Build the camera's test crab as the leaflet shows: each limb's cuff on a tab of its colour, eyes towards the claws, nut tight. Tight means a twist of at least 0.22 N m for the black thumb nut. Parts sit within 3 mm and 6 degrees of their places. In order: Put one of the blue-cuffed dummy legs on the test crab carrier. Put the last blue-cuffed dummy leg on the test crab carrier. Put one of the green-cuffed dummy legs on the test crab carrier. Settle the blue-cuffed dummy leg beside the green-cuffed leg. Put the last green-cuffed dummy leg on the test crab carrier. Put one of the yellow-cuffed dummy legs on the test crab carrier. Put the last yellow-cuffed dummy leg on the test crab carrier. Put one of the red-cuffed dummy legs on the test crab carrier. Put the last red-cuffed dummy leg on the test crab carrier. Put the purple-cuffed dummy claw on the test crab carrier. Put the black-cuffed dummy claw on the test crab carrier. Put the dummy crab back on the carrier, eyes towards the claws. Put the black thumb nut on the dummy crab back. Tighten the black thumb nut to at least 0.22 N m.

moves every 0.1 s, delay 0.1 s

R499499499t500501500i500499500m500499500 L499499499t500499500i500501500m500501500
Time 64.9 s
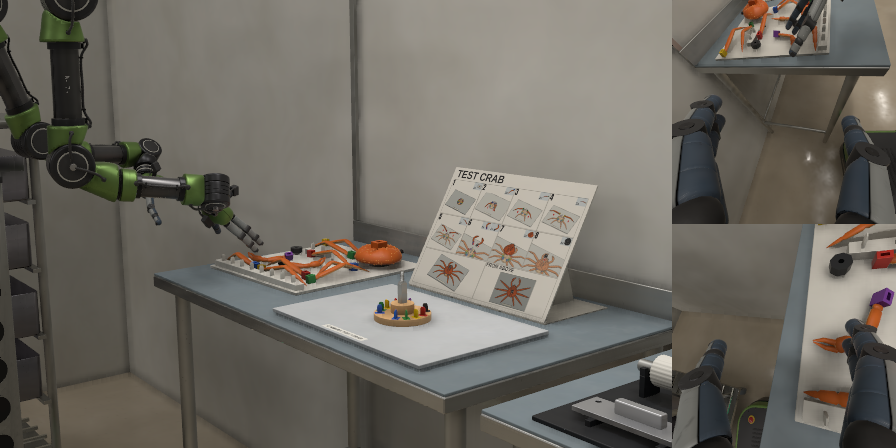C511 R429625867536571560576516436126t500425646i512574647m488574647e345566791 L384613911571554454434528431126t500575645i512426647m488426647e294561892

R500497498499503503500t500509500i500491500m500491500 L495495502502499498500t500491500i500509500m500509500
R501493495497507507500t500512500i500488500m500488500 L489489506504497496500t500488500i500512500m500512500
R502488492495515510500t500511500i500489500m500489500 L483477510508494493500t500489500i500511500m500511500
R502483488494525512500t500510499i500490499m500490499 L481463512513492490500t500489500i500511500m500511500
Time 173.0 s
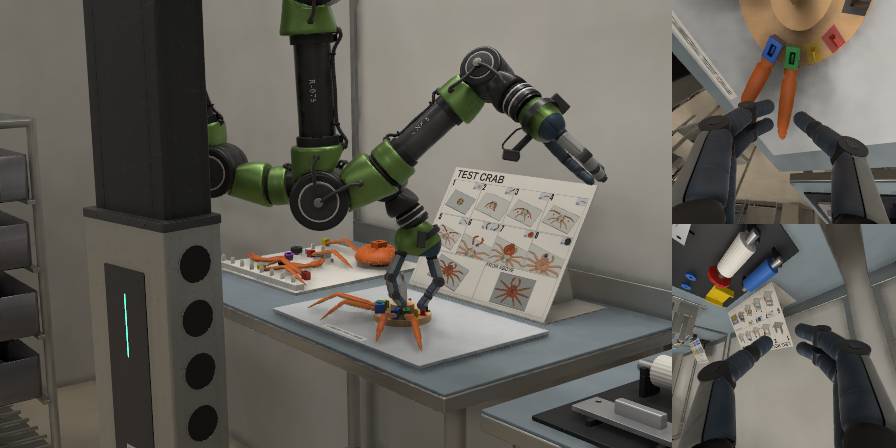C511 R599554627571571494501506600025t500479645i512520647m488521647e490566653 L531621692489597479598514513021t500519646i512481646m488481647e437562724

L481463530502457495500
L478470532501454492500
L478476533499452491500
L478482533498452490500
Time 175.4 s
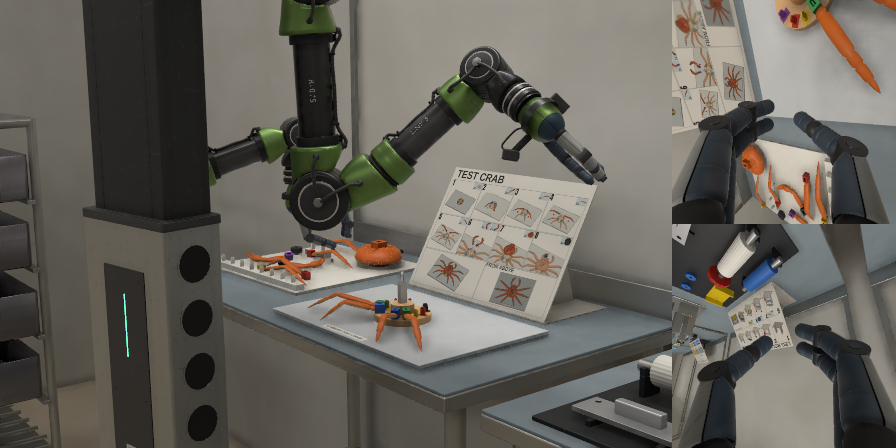C511 R599554627571571494501506600025t500479645i512520647m488521647e490566653 L495603751558580515426559468021t500519646i512481646m488481647e395564727

L483499527477457493500
L482499527477457492500
L483499527477457492500
L483500527477457492500
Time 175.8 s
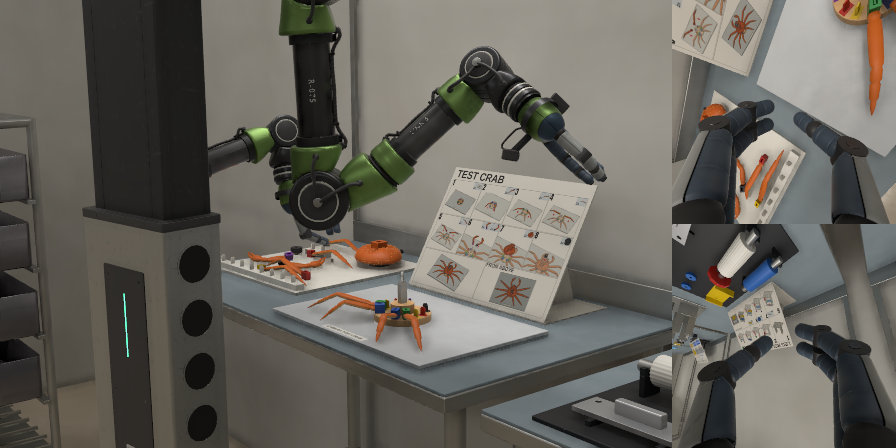C511 R599554627571571494501506600025t500479645i512520647m488521647e490566653 L490603761556580521459549423021t500519646i512481646m488481647e392563721

L483500527477457494500
L483500528476457495500
L483499528476457496500
L483499529475457497500
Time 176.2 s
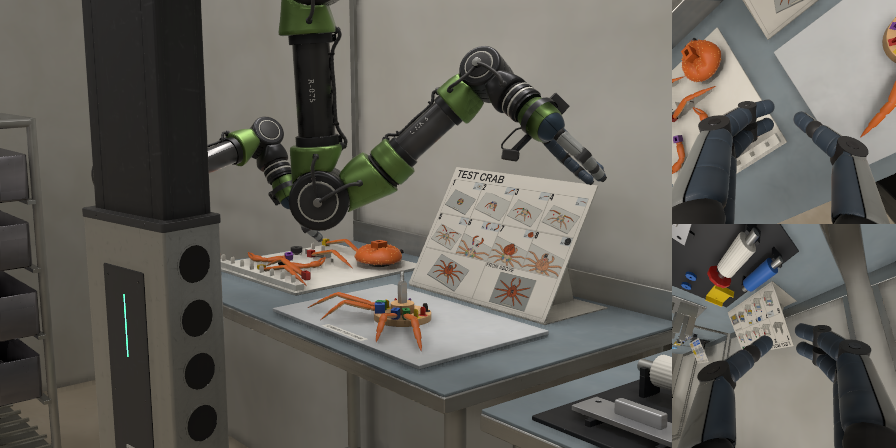C511 R599554627571571494501506600025t500479645i512520647m488521647e490566653 L484603770549583526506526404021t500519646i512481646m488481647e393562715

L483499529475458498500
L483500529475458500500
L483500529475458501500
L483500530475457503500
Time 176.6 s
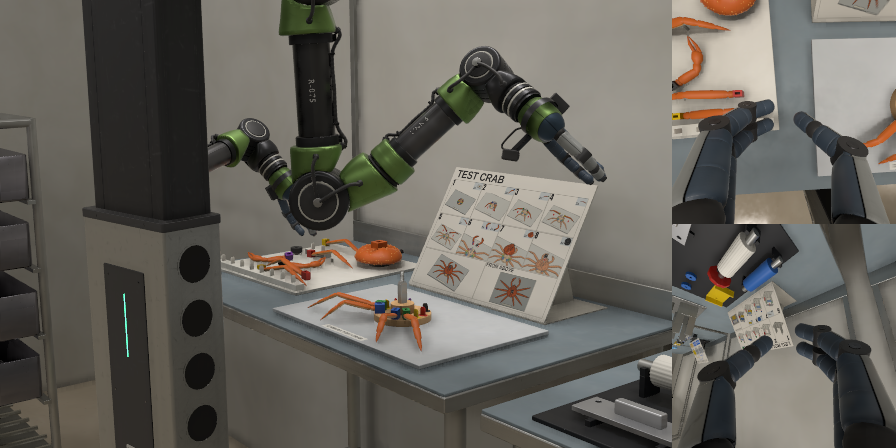C511 R599554627571571494501506600025t500479645i512520647m488521647e490566653 L478603780539589522553498415021t500519646i512481646m488481647e398563712

L483500530475457504500
L483501531476457505500
L483502531476458506500
L482503532476458507500
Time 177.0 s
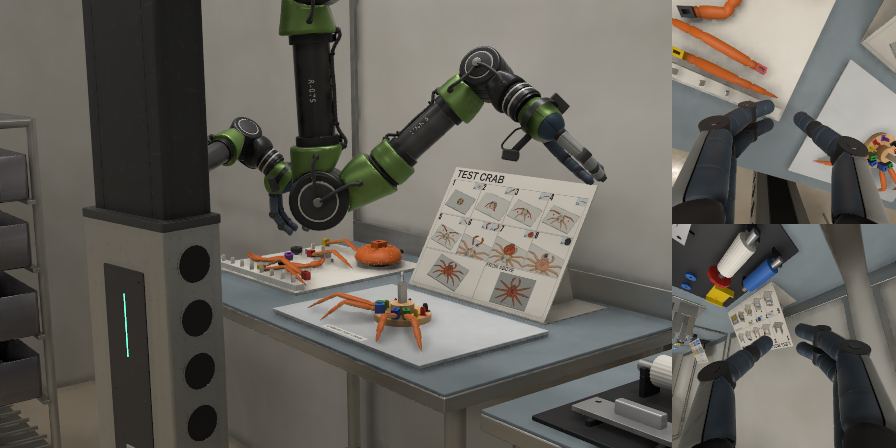C511 R599554627571571494501506600025t500479645i512520647m488521647e490566653 L473603790526596511587481454021t500519646i512481646m488481647e403564715

L481504533476458509500
L480506535477457510500
L480510536478457510500
L480517536480457511500
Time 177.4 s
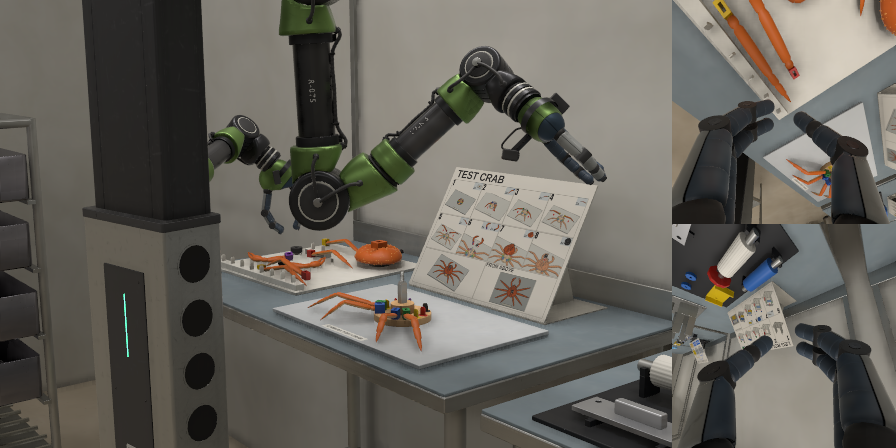C511 R599554627571571494501506600025t500479645i512520647m488521647e490566653 L466605801515599493599485505021t500519646i512481646m488481647e408565723

L481524533482459511500
L483530527486463510500
L487534519491470507500
L492534510496481504500
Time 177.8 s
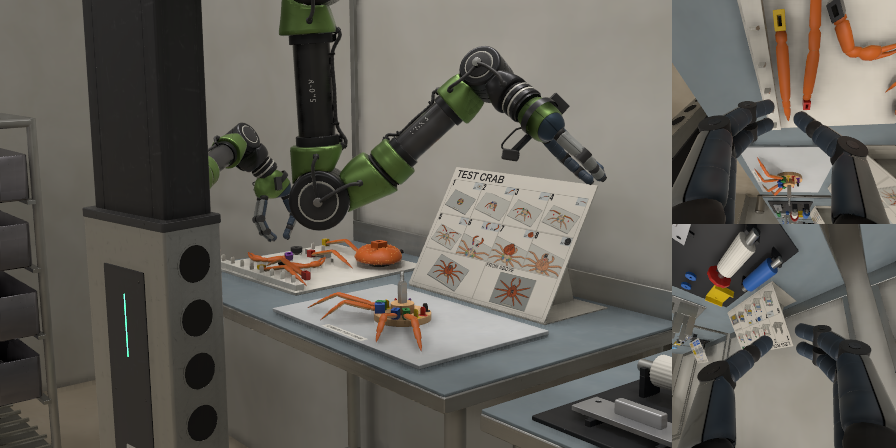C511 R599554627571571494501506600025t500479645i512520647m488521647e490566653 L460613811511597478586502551021t500519646i512481646m488481647e412566732

L496529502
L499518499
hold
hold
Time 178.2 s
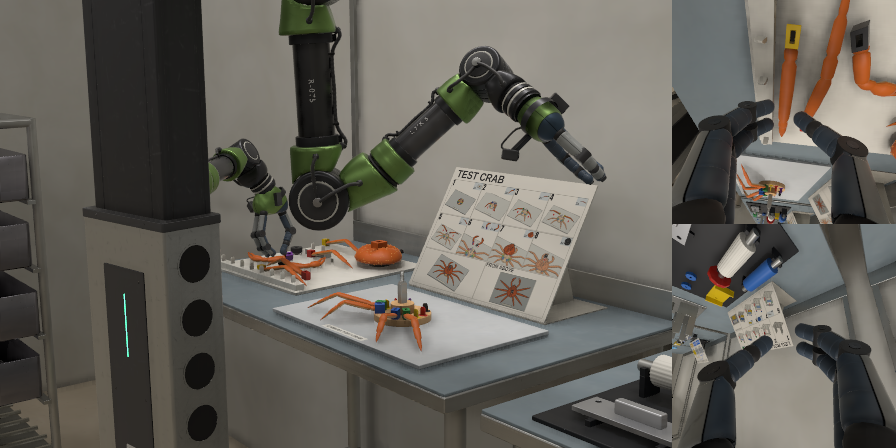C511 R599554627571571494501506600025t500479645i512520647m488521647e490566653 L459622813511597477579505561021t500519646i512481646m488481647e412566733

hold
hold
L501508498500501501500
L502516497
L503521495
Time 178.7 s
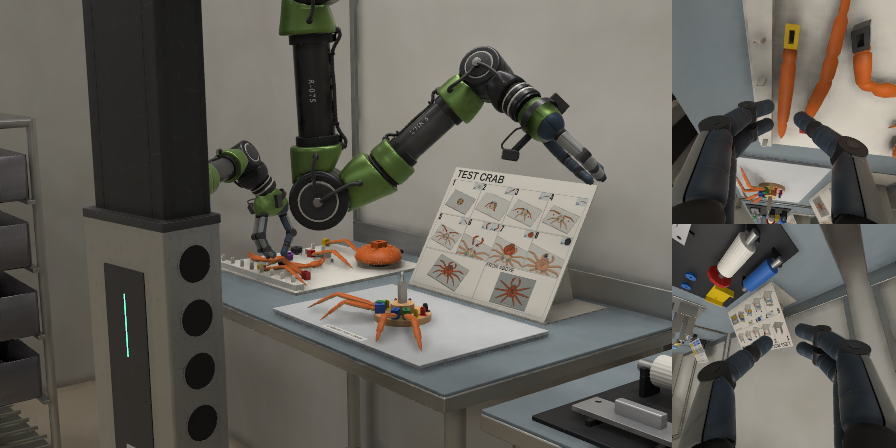C511 R599554627571571494501506600025t500479645i512520647m488521647e490566653 L459624813510597477580505560021t500519646i512481646m488481647e412566733

L502520495
L501514496
hold
hold
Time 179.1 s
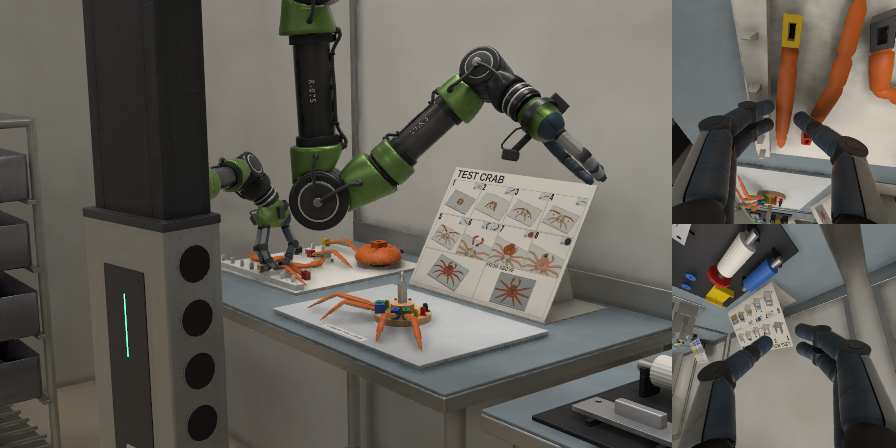C511 R599554627571571494501506600025t500479645i512520647m488521647e490566653 L460630811510597477580506560021t500519646i512481646m488481647e412566733

Lt500496500i500504500m500505500
Lt500495500i500505500
Lt500495500m500505500
Lt500495500i500505500m500506500
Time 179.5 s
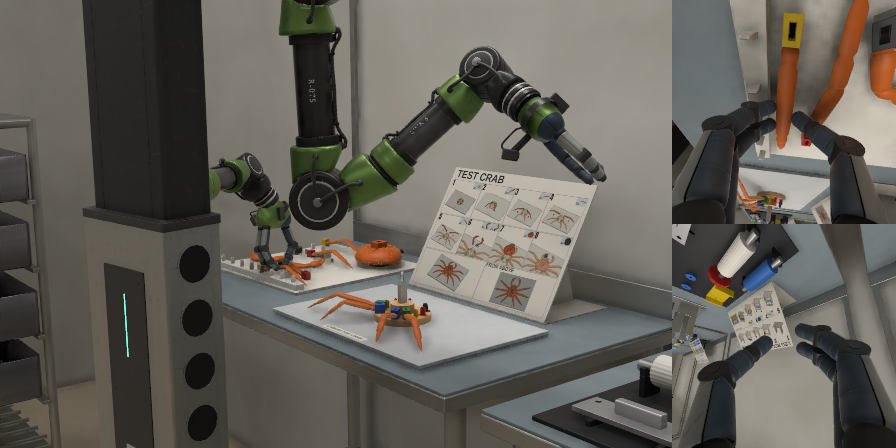C511 R599554627571571494501506600025t500479645i512520647m488521647e490566653 L460630811510597477580506560014t500516646i512484647m488485647e412566732

Lt500499499i500501499m500502499
Lt500491496i500506497m500507497
Lt500484492i500512495m500513494
Lt500479490i500516494m500516493
hold
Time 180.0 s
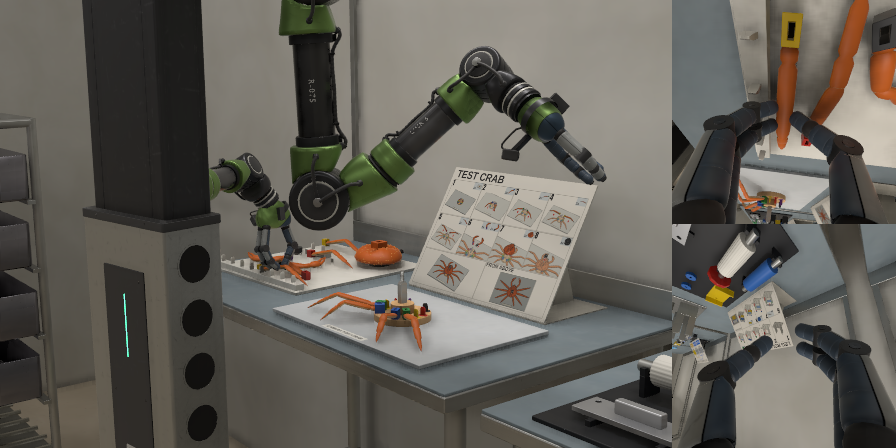C511 R599554627571571494501506600025t500479645i512520647m488521647e490566653 L460630811510597477580506560011t500514645i512486646m488487647e412566732

Lm500516493
hold
Li500516493
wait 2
L499488499503500499500
L499474499507500497500
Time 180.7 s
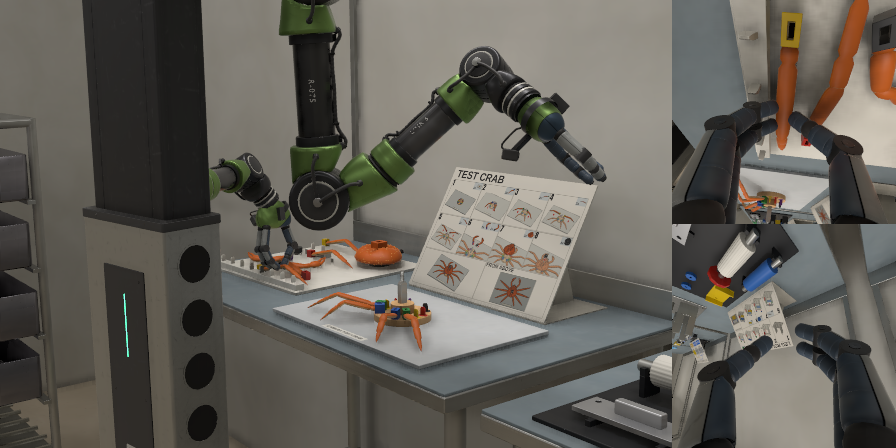C511 R599554627571571494501506600025t500479645i512520647m488521647e490566653 L460630811510597477580506560010t500513644i512486646m488487646e412566732

L499455497513501496500
L501442494518504495500
L508438483522513498500
L515441473525522501500
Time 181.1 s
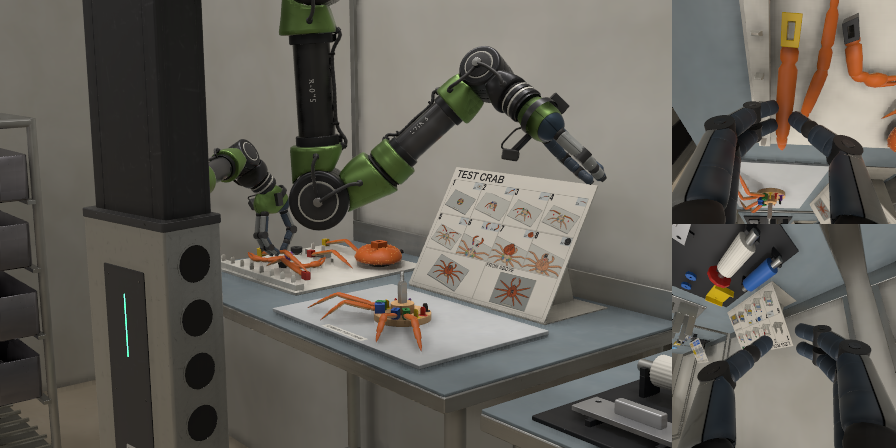C511 R599554627571571494501506600025t500479645i512520647m488521647e490566653 L460619811513599489581496559010t500513644i512486646m488487646e409566725

L521451465527531505500
L523460463528536507500
L523470462528539509500
L523477463528540510500
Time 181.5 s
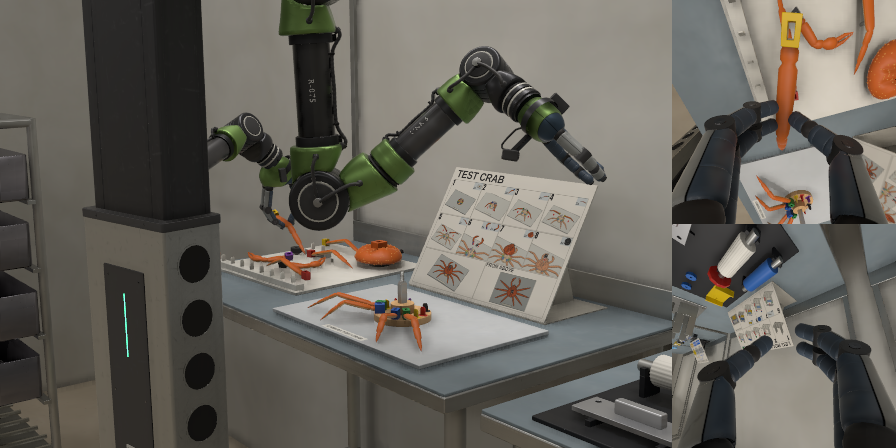C511 R599554627571571494502506600025t500479645i512520647m488521647e490566653 L467601802510598516595486529010t500513644i512486646m488487646e402564714

L522484463527541510500
L521489464527541510500
L520492466526542510500
L519495467527542510500
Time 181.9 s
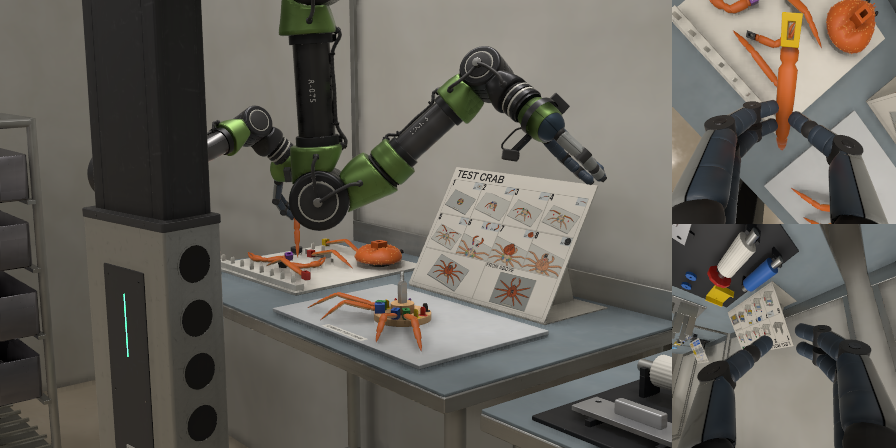C511 R599554627571571494502506600025t500479645i512520647m488521647e490566653 L474594790512590542598497479010t500513644i512486646m488487646e391561711

L518496468527542509500
L517497469527542508500
L516498470527542507500
L516499472527543506500
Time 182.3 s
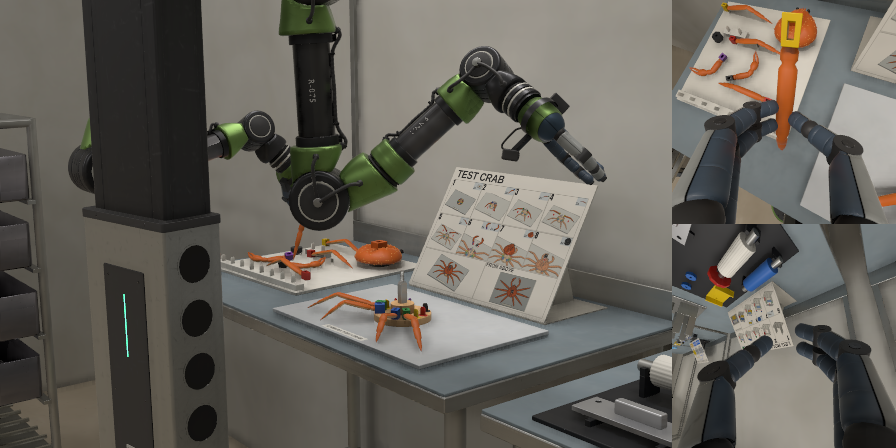C511 R599554627571571494501506600025t500479645i512520647m488521647e490566653 L481593780527576560576521439010t500513644i512486646m488487646e381558712

L515500473527543505500
L515501474527543504500
L515501475527543503500
L514501475527544502500t500482491
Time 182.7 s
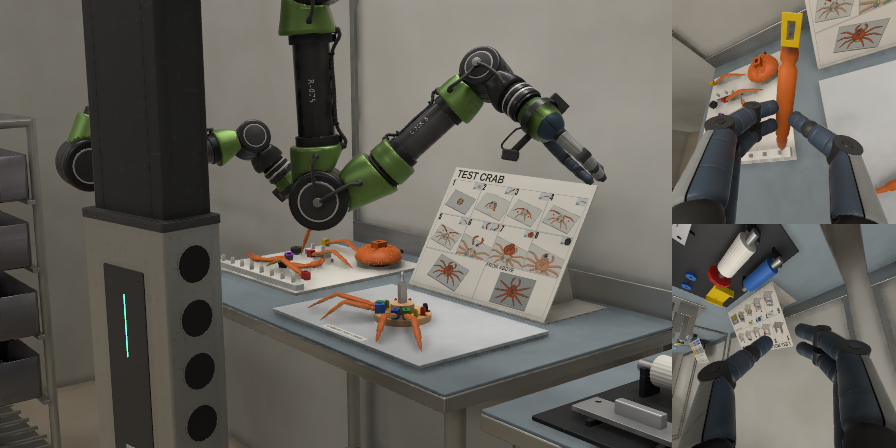C511 R599554627571571494501506600025t500479645i512520647m488521647e490566653 L487592771553559561538548421010t500513644i512486646m488487646e374556713

L514501476527544501500
L515501476528544500500
L516501475528543500500
L517501475529542499500
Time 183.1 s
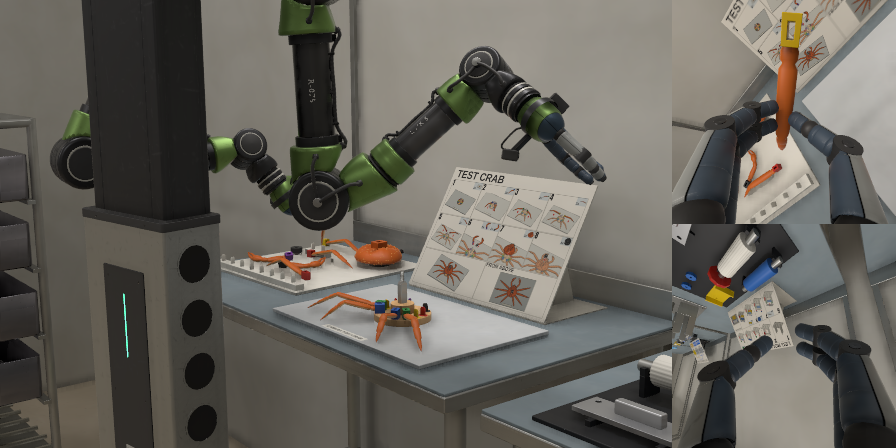C511 R599554627571571494501506600025t500479645i512520647m488521647e490566653 L493592763579543544499573431010t500513644i512486646m488487646e372555712

L518501474530541500500
L519500473532540500500
L520500470534538500500
L522500467536536500500
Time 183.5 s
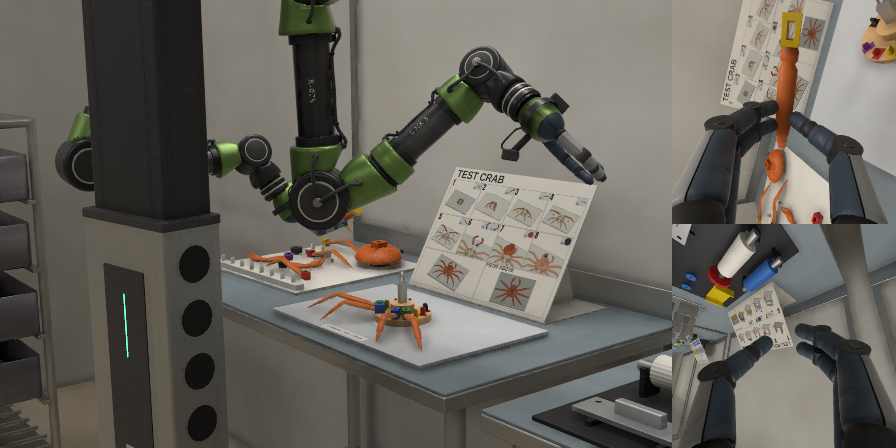C511 R599554627571571494501506600025t500479645i512520647m488521647e490566653 L500592754593533515474591467010t500513644i512486646m488487646e375557714

L524499465538534500500
L524499464539532499500
L524499465538533499500
L524499466537534499500
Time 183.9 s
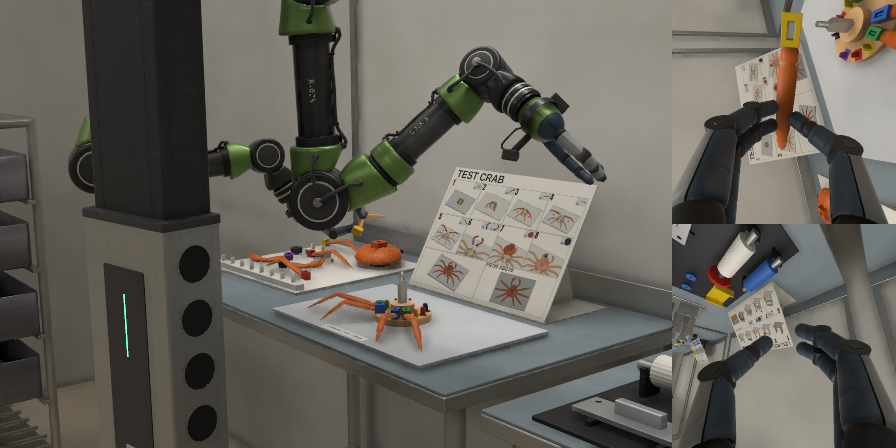C511 R599554627571571494501506600025t500479645i512520647m488521647e490566653 L508592742594532490470593520010t500513644i512486646m488487646e377559723

L524498467535536500500t500483492m500517492
L523498468534537500500
L523498468534537501500
L523498468534537501500
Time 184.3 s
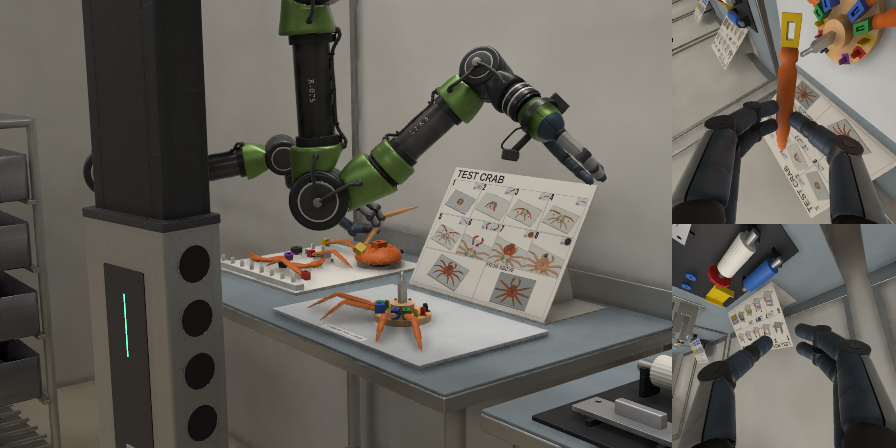C511 R599554627571571494501506600025t500479645i512520647m488521647e490566653 L516592730585541468489575565010t500513644i512486646m488487646e385562729

L524498467534538501500
L524498466534538501500
L525498464534538500500
L526499462534537500500
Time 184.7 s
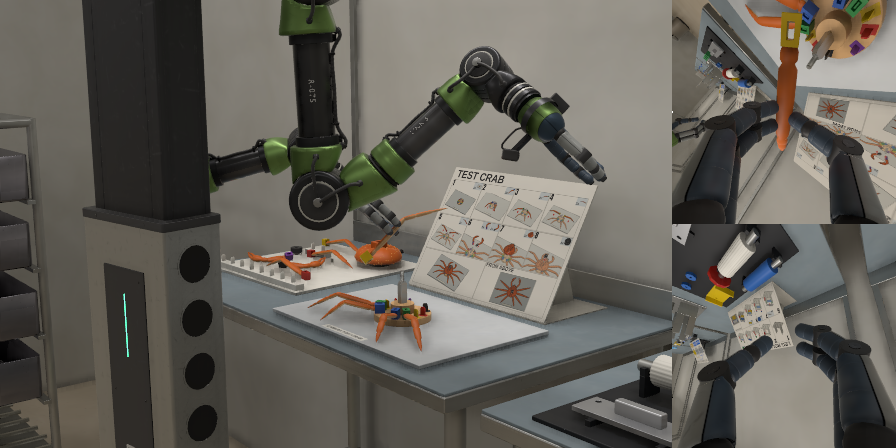C511 R599554627571571494501506600025t500479645i512520647m488521647e490566653 L524592719567558453522544587010t500514644i512486646m488487646e397565732

L527500460533537501500
L529501457533536501500
L531504453532535502500
L532511451531534504500
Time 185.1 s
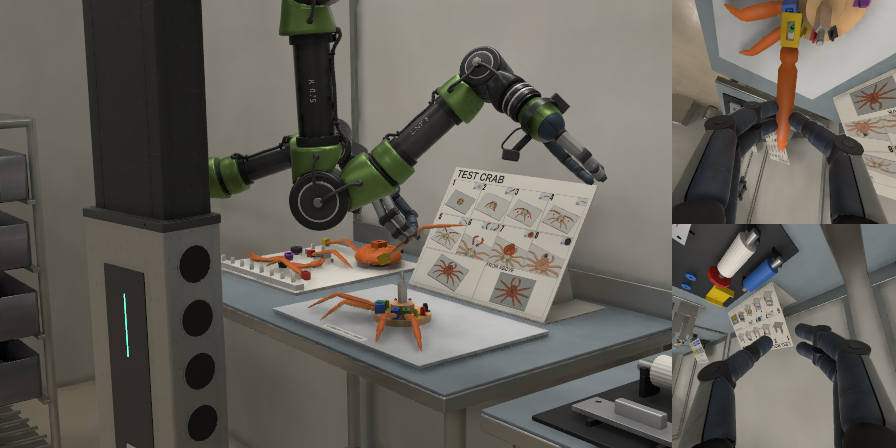C511 R599554627571571494502506600025t500479645i512520647m488521647e490566653 L533593706546577456559511580010t500514644i512486646m488487646e414566731

L528528457528529509500
L522545467524523514500
L513556480518515517500
L506557490512508518500
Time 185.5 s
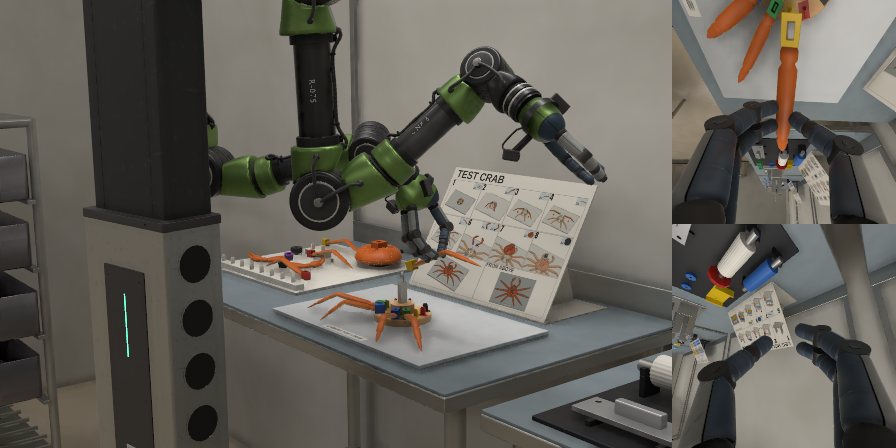C511 R599554627571571494502506600025t500479645i512520647m488521647e490566653 L543602692524593472583495555010t500514644i512486646m488487646e433563724

L501548497508503515500
L499536500505500512500
L498521501
hold
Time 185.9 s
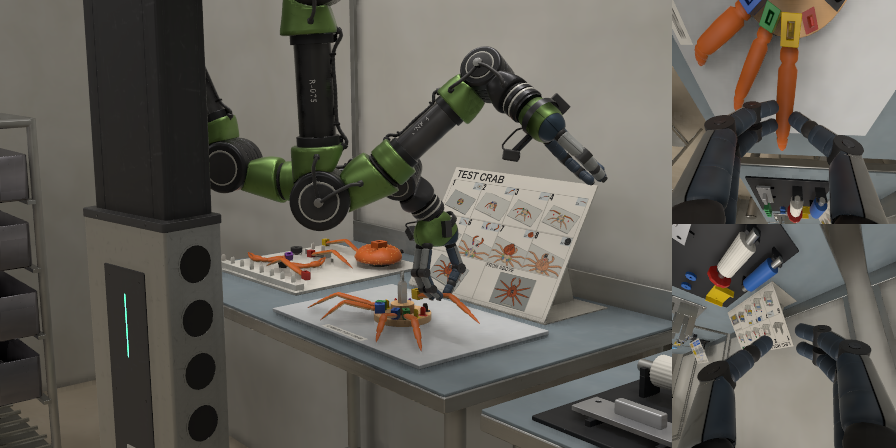C511 R599554627571571494501506600025t500479645i512520647m488521647e489566653 L545619689504598482587505549010t500514644i512486646m488487646e445559720

L499502500500500501500
L499499500
hold
hold
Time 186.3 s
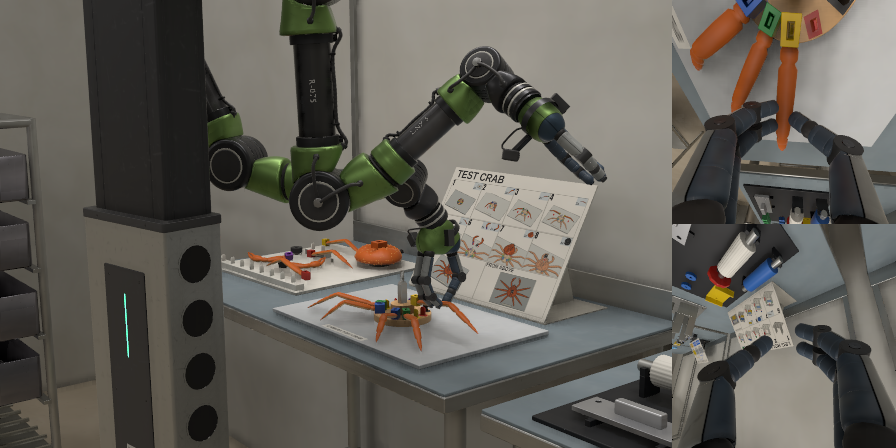C511 R599554627571571494501506600025t500479645i512520647m488521647e489566653 L545622690501598483587507550010t500514644i512486646m488487646e447558719

L498500500
L498503501
L498505501
L498506501
L499506500
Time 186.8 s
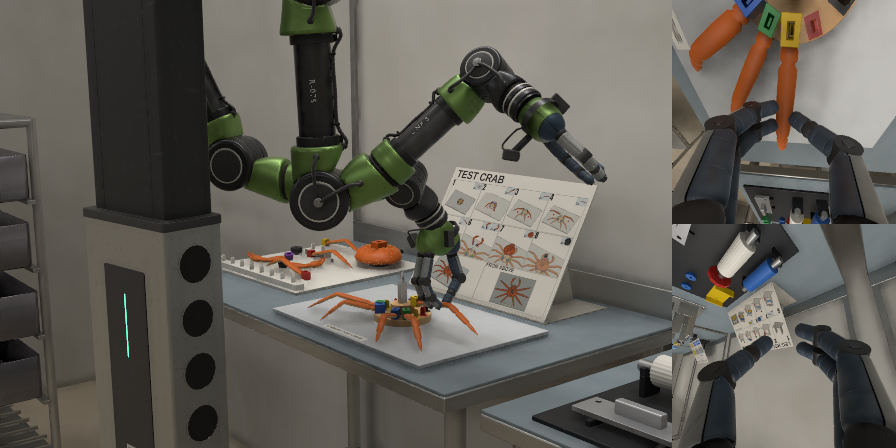C511 R599554627571571494501506600025t500479645i512520647m488521647e489566653 L544622690501598483587508550010t500514644i512486646m488487646e447558719

L499507500500500501500
L499507500
L498507500t500483493i500517493
L498507500
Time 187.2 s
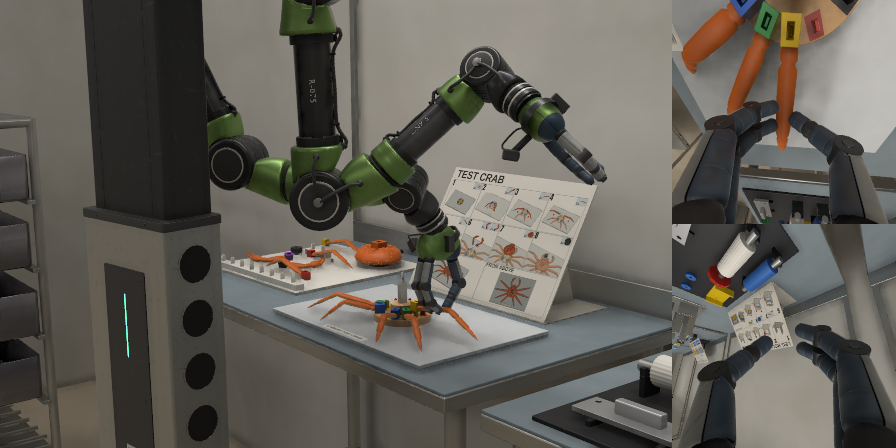C511 R599554627571571494501506600025t500479645i512520647m488521647e489566654 L544625690501598483587508549010t500514644i512486646m488487646e448558719

L498506500
L499506500
L498505500
hold
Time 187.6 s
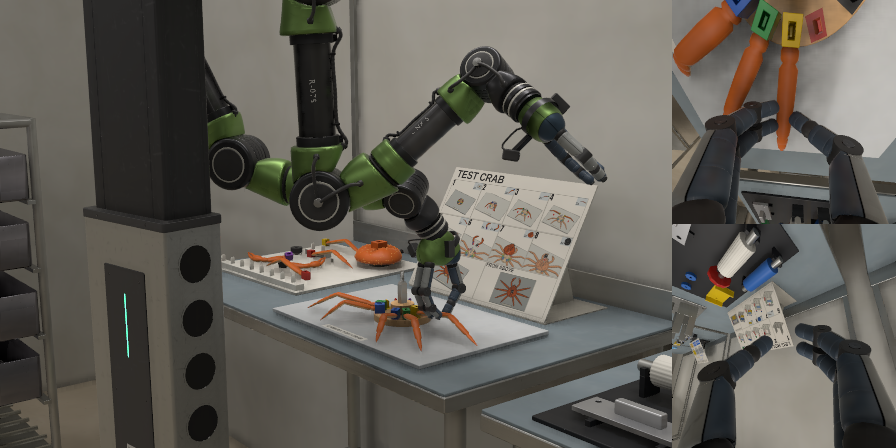C511 R599554627571571494501506600025t500479645i512520647m488521647e489566654 L544627690500598483586508549010t500514645i512487646m488487646e448558719

hold
Lt500484493i500515493m500515493
Lt500493497i500507497m500507497
Lt500501500i500499500m500499500
Lt500502500i500498500m500498500
Lt500503500i500497500m500497500
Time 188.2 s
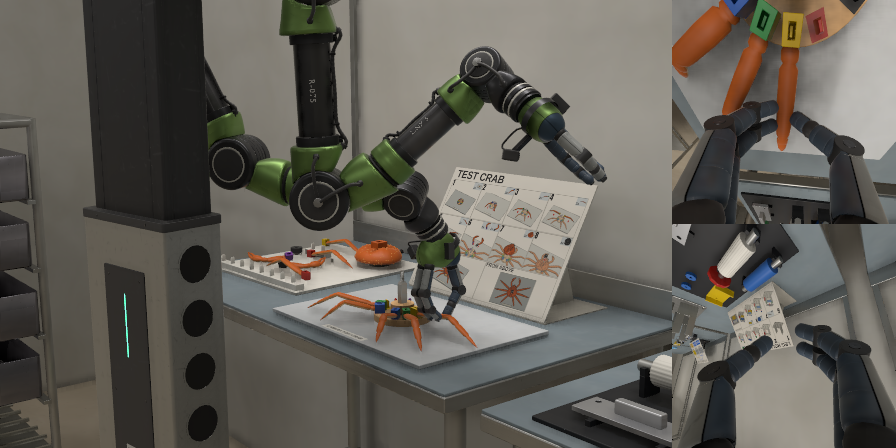C511 R599554627571571494501506600025t500479645i512520647m488521647e489566653 L544628690500598483586508550013t500515645i512485646m488486646e448558719

Lt500504500i500497500m500497500
Lt500504500i500496500m500495500
L499499500
Lt500502500
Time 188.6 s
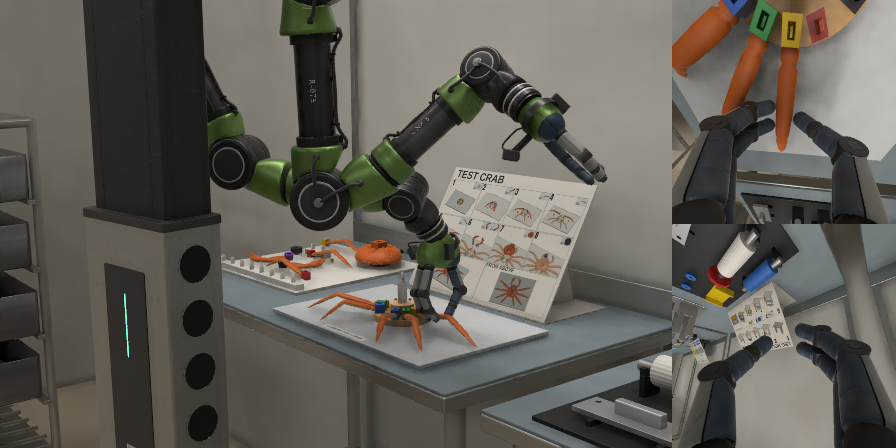C511 R599554627571571494501506600025t500479645i512520647m488521647e490566653 L544628690500598483586508549021t500520645i512482646m488482646e448558719

hold
Li500499500
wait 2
L499488503
L498476507500497500500t500496499i500503499m500503499
L497465517500486499500t500498500i500501500m500501500
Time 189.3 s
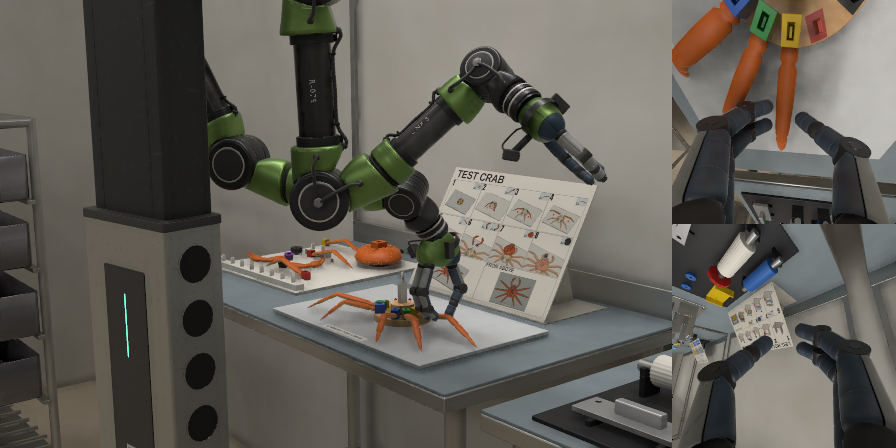C511 R599554627571571494501506600025t500479645i512520647m488521647e489566654 L544627690501598483586508549024t500521645i512480646m488480646e448558719

L494461527500474498500t500494498i500505499m500505499
L492464537499463495500t500502501i500499501m500499501
L491471544498457493500t500503501m500498501
L490480547496454490500
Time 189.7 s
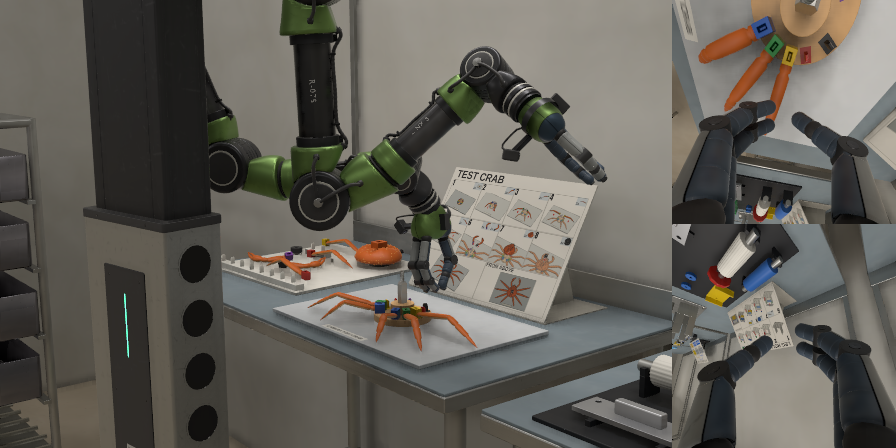C511 R599554627571571494501506600025t500479645i512520647m488521647e489566653 L543615699509598483568506573019t500518644i512482646m488482646e444560721

L490487548495453488500
L490492547493452487500
L491495545491452486500
L491497543489453486500
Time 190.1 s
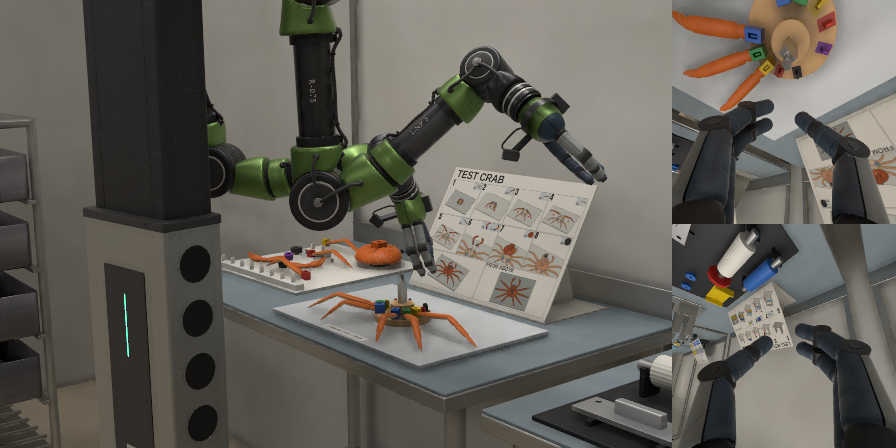C511 R599554627571571494501506600025t500479645i512520647m488521647e490566653 L540610715531594487522506597023t500521645i512481647m488480647e437562725

L491499542487454486500
L492499541485455486500
L491500540483455487500
L492500539481455487500
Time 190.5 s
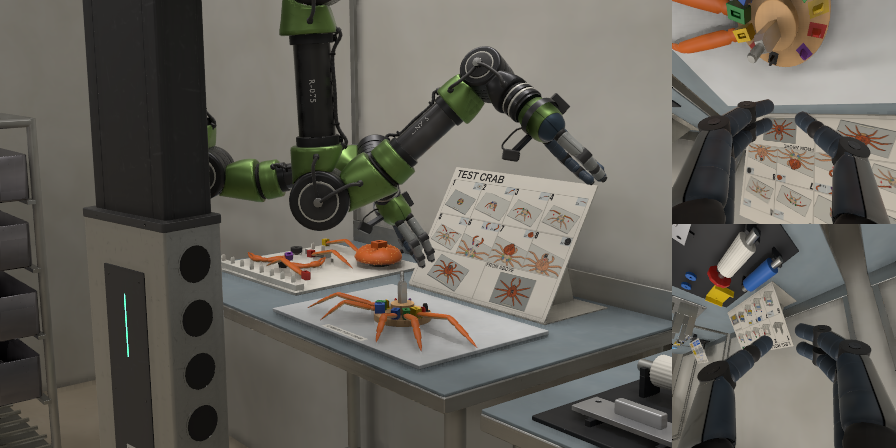C511 R599554627571571494501506600025t500479645i512520647m488521647e490566653 L539610729551586495472522593023t500521645i512481647m488480647e430564728

L492500538479456488500
L493500538478457488500
L492500538476457490500
L492500538475458491500
